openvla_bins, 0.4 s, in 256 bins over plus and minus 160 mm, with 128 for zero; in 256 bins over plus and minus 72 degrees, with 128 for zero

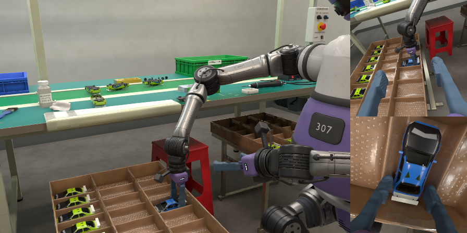R 10 307 1132, 2 96 27, -41 -24 88, 55. L 152 123 820, -48 13 87, 85 -16 50, 78. Camera 1074, -2 -96 -27

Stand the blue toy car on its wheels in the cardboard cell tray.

127 101 121 128 128 128 144 128 128 128 128 128 128 199
